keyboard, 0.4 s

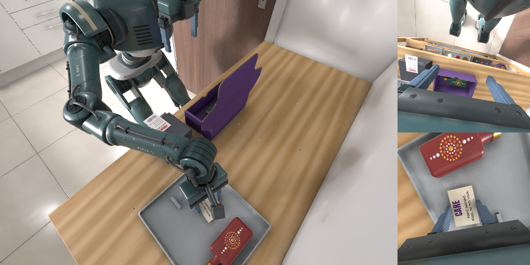R 21 525 125, 11 98 -17, -83 0 -55, 55. L -57 315 575, 0 100 0, 66 0 75, 110. Base. Camera 545, -1 83 56, 100 1 0

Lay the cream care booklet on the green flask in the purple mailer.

R> a2 r12 w4 x4
